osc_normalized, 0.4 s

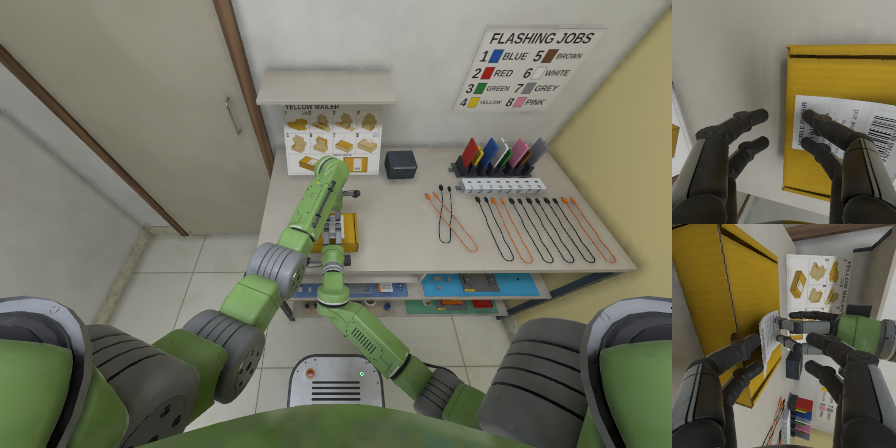R 517 12 116, 95 2 -31, 31 1 95, 50, tips 18 -33 147, 18 33 147, -18 33 146, -18 -33 147. L 638 12 89, 22 0 -98, -98 -2 -22, 37, tips 19 27 147, 18 -25 146, -18 -25 146, -18 29 147. Base. Head 0 56. Camera 102 0 795, 56 0 -83, 0 -100 0

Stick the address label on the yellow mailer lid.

[0.003, 0.000, -0.002, 0.000, 0.000, 0.000, 0.20, 0.000, 0.000, 0.000, 0.000, 0.000, 0.000, 0.000, 0.000, 0.000, 0.000, 0.000, 0.000, 0.005, -0.001, 0.015, 0.005, 0.007, 0.000, 0.43, 0.000, 0.000, 0.000, 0.000, 0.000, 0.000, 0.000, 0.000, 0.000, 0.000, -0.014, -0.002, 0.000, 0.000, 0.000, 0.000, 0.000]
